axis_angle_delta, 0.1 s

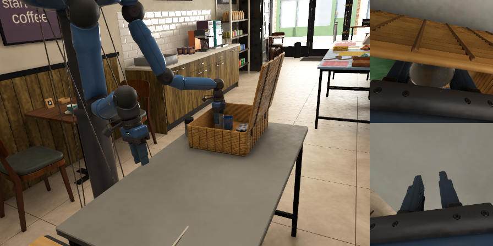R 316 -396 1011, 13 -5 -99, -85 50 -14, 29. L 456 439 855, 0 0 -100, 26 97 0, 60. Base. Camera 714 -1187 1451, -26 90 -34, 96 25 -7

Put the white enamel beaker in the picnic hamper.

right position: 0.0 0.0 0.0
left position: 0.0 0.0 -0.1; gripper: 6.9
base: 0.0 0.0 0.0
